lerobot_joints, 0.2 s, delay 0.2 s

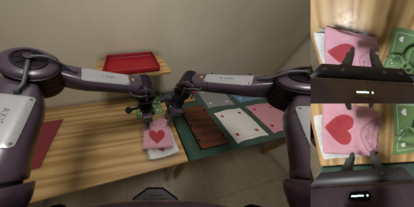R joints 104 28 -116 88 -57 24 -131, 522 -76 125, -7 28 -96, 97 24 0, 42. L joints 110 14 -121 92 -63 18 92, 495 49 122, 1 0 -100, 97 24 1, 41. Torso joints 731. Base. Head 0 45. Camera 138 -1 645, 70 0 -71, 0 -100 0
{"right_j1.pos": 103.5, "right_j2.pos": 28.3, "right_j3.pos": -116.4, "right_j4.pos": 88.2, "right_j5.pos": -57.2, "right_j6.pos": 23.9, "right_j7.pos": -130.7, "right_grip.pos": 38, "left_j1.pos": 109.6, "left_j2.pos": 13.6, "left_j3.pos": -121.2, "left_j4.pos": 91.9, "left_j5.pos": -63.0, "left_j6.pos": 17.6, "left_j7.pos": 91.5, "left_grip.pos": 38, "t1.pos": 731.4, "forward.pos": 0.0, "left.pos": 0.0, "turn_left.pos": 0.0, "pan.pos": 0.1, "tilt.pos": 45.1}

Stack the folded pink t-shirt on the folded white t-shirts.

{"right_j1.pos": 103.7, "right_j2.pos": 30.9, "right_j3.pos": -115.7, "right_j4.pos": 92.6, "right_j5.pos": -56.7, "right_j6.pos": 21.3, "right_j7.pos": -128.4, "right_grip.pos": 38, "left_j1.pos": 110.1, "left_j2.pos": 13.8, "left_j3.pos": -121.1, "left_j4.pos": 94.4, "left_j5.pos": -62.6, "left_j6.pos": 16.7, "left_j7.pos": 92.9, "left_grip.pos": 38, "t1.pos": 730.9, "forward.pos": 0.0, "left.pos": 0.2, "turn_left.pos": 0.0, "pan.pos": 0.0, "tilt.pos": 45.1}
